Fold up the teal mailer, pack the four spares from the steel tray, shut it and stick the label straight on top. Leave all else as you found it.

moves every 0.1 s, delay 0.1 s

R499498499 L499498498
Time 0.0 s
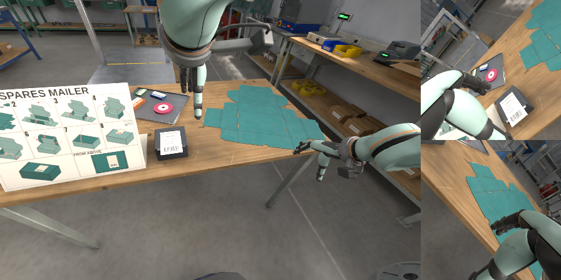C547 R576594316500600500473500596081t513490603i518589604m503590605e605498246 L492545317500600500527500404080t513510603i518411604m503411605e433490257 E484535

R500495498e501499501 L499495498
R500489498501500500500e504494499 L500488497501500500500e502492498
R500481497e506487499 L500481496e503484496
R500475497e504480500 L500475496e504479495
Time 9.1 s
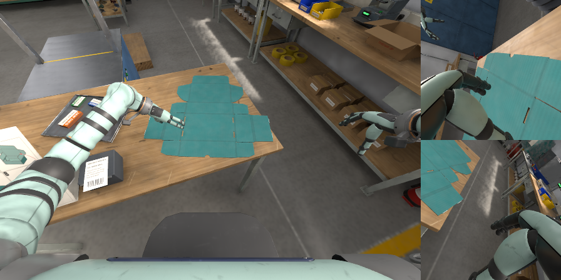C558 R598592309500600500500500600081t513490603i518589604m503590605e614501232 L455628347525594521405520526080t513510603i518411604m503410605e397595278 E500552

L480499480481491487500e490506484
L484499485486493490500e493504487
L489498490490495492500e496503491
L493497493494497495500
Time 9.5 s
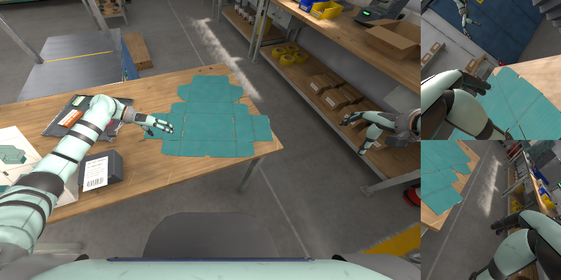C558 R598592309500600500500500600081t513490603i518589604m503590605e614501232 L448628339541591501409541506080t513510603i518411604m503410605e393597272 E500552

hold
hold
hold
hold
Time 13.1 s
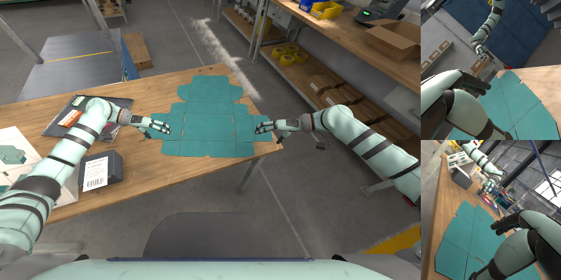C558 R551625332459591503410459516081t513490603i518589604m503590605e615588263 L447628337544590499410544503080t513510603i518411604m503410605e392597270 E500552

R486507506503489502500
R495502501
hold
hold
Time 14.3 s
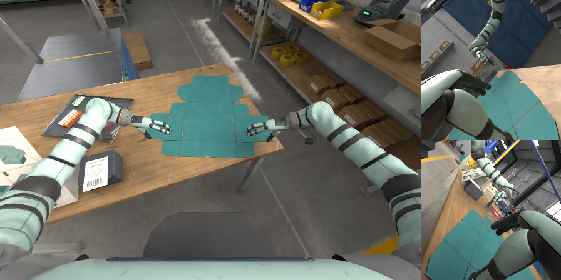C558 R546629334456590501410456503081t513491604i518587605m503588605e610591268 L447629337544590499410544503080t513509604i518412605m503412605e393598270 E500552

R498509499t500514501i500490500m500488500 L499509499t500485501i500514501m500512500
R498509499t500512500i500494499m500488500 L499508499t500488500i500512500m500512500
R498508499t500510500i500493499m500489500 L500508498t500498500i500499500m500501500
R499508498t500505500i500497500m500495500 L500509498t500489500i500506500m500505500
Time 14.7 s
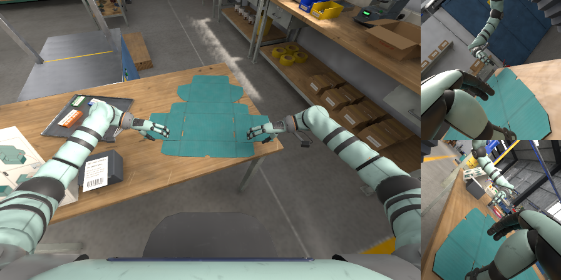C558 R545633334456590501410456503055t513506605i518575606m503573605e608593268 L447633337544590499410544503054t513494605i518428606m504426605e395599270 E500552

R498508498t500504500i500496500m500496500 L500509499t500497500i500502500m500502500
R498508499i500499500m500499500 L500508499t500496500m500505500
R498508499t500511498i500493499m500496499 L500508499499500500500t500497500i500501500m500502500
R498508499t500501500i500497500m500499500 L500508499t501483497i500510499m500506499
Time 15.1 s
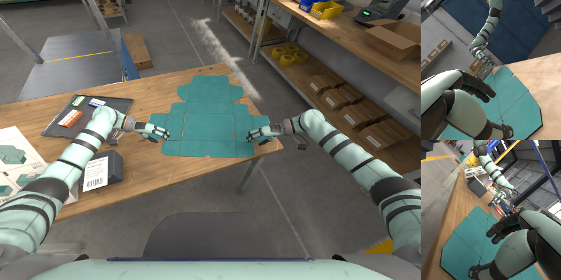C558 R544638334456590501410456503046t513511605i518570606m504568605e606595268 L447638337544590498410544503047t513490605i518430606m504429605e396600270 E500552

R498508499t500498500 L500508499t500500499i500501500m500502500
R499508499 L500508499t500505500i500499500m500501500
R500508499 L500507499i500497500
R500507499 L500507499
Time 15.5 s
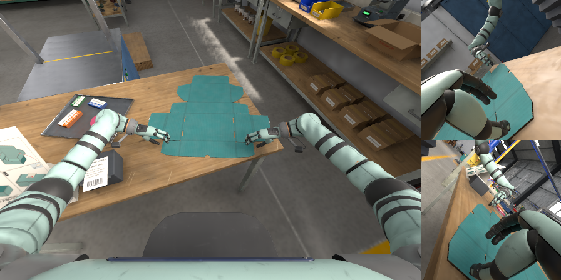C558 R544642333456590501410456503043t513512604i518568606m504567605e604597268 L447642337544590498410544503042t513487604i518432606m504432605e398601271 E500552

R499506499 L500507499
R500506499 L500506499
R500506499 L500505499
R500503499 L500503499
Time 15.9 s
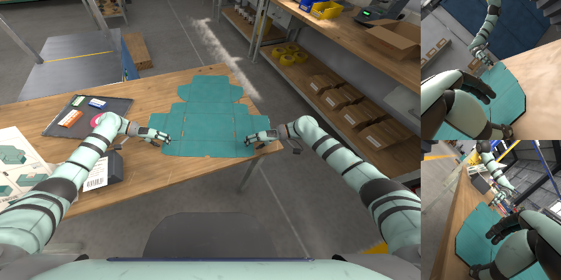C558 R544646334456590501410456503043t513511604i518568606m504567605e603598268 L447646337544590498410544503044t513489604i518432605m504432605e400602271 E500552

Lt499501500
hold
Lt500502501
Rt501498501 Lt500503501
R498499499 L502500499
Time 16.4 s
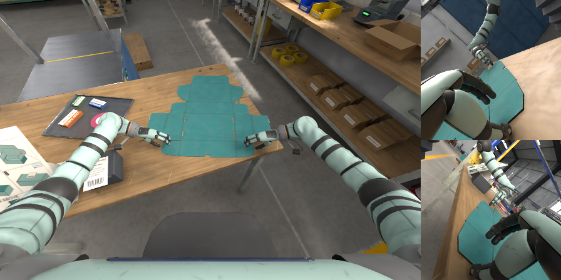C557 R544646334457590501410457503042t512512604i518568606m504567605e603598269 L446646338543590498410543503042t513487604i518432605m504432605e400602272 E500552

R497498499t500497501 L504499499t500504500
R494499499 L507499499
R490500499 L510500499
R489500499 L511501498
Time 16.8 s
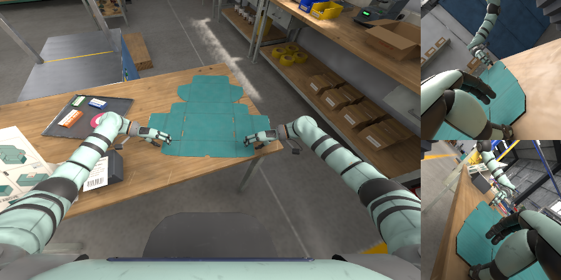C558 R542645334457590501410457503045t513510605i518568606m504567605e602599268 L448645337543590498410543503045t513490604i518432605m504432605e400603272 E500552

R490500499t501499500 L510501498t499501501
R494501500500500501500 L506501499
R497501500t501503500 Lt500497501
R498498500t501505500 L503499499t500495500
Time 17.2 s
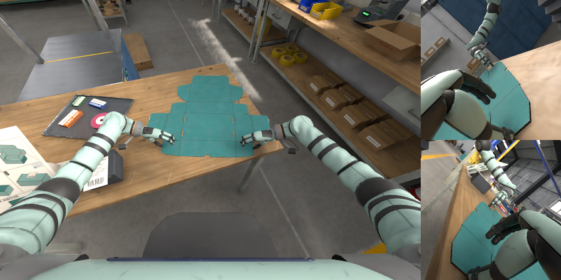C557 R539645334457590501410457503048t512506605i518568606m504567605e601599270 L451645338543590498410543503049t512494605i518432605m504432605e401603272 E500552

R497495499 L503495499
R497490499t501507499 L503491499t500494500
R497486498t500508499 L503487498t500492500
R497484498t500510499 L503485498t500490500
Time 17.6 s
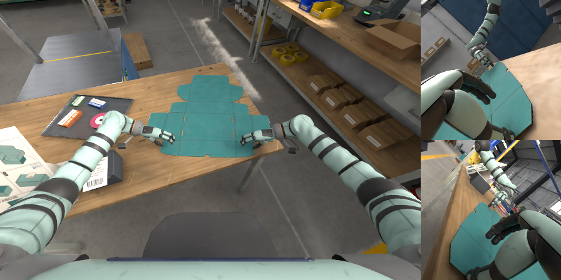C558 R539642333457590501410457504049t513505604i518568606m504567605e603598268 L451643337543590498410543503050t512495605i518432605m504432605e399602270 E500552

R496484499t500511499 L504484498t501489499
R494485499t501511500e503493504 L506484499t501488499
R492485499t501511500 L508485499t502488499
R491486499t501512500 L509486499t502487499
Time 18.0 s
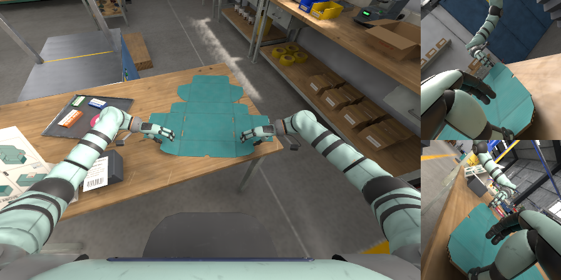C558 R537636334457590501410457503048t512507604i518568606m504567605e605595270 L453637337543590498410543503048t512493604i518432605m504432605e398601271 E500552

R492488499t501512499 L508488499t502487499
R504494499t501512499 L497494499t502487499
R516502499t501511499 L484502499t502488499
R520514499t500499500 L480514500t500500501
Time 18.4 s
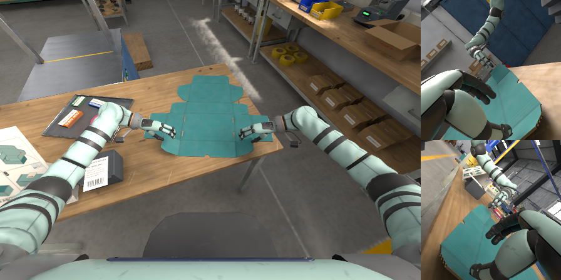C558 R538633334457590501410457503038t513517604i518568606m504567605e606594269 L452633337543590498410544503037t513482604i518432605m504432605e396600271 E500552

R517523498t499494501 L484523500t499507501
R508524498t499493501 L492524499t499508501
R500519499 L499519498
R499511499t500497500 L501511498
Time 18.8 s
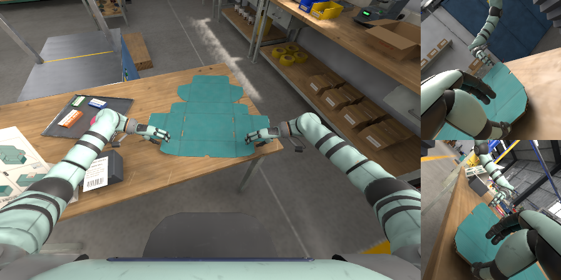C558 R543643334456590501410456503042t512513604i518568606m504567605e603598268 L447643337544590498410544503042t513487605i518432605m504432605e399602271 E500552

hold
hold
hold
R491498499 L509498500
